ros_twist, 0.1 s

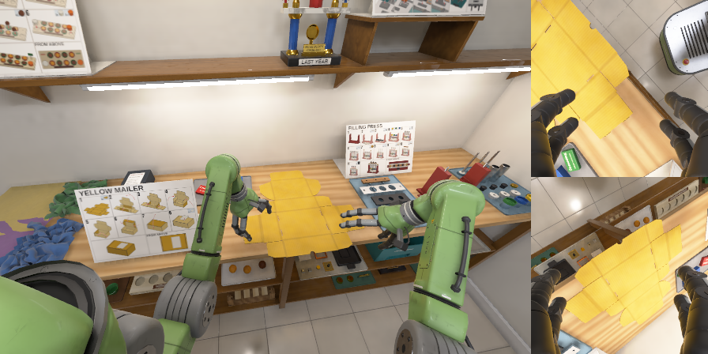R 539 -182 243, 16 44 -88, 0 89 45, 126, tips 18 -74 147, 18 74 147, -18 74 147, -18 -74 147. L 506 163 211, 11 -28 -95, -92 34 -20, 99, tips 18 58 146, 18 -58 147, -18 -58 147, -18 58 147. Base. Camera 115 22 787, 72 19 -66, 26 -97 0

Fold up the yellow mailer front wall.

right_twist: {linear: {x: 0.000, y: 0.000, z: 0.000}, angular: {x: 0.00, y: 0.00, z: 0.00}}
right_gripper: {position: 0.126}
right_thumb: {thumb_x: 0.000, thumb_y: 0.000, thumb_z: 0.000}
right_index: {index_x: 0.000, index_y: 0.000, index_z: 0.000}
right_middle: {middle_x: 0.000, middle_y: 0.000, middle_z: 0.000}
right_ring: {ring_x: 0.000, ring_y: 0.000, ring_z: 0.000}
left_twist: {linear: {x: 0.059, y: -0.033, z: 0.051}, angular: {x: -0.04, y: -0.39, z: -1.09}}
left_gripper: {position: 0.100}
left_thumb: {thumb_x: 0.000, thumb_y: 0.000, thumb_z: 0.000}
left_index: {index_x: 0.000, index_y: 0.000, index_z: 0.000}
left_middle: {middle_x: 0.000, middle_y: 0.000, middle_z: 0.000}
left_ring: {ring_x: 0.000, ring_y: 0.000, ring_z: 0.000}
cmd_vel: {linear: {x: 0.000, y: 0.000}, angular: {z: 0.00}}
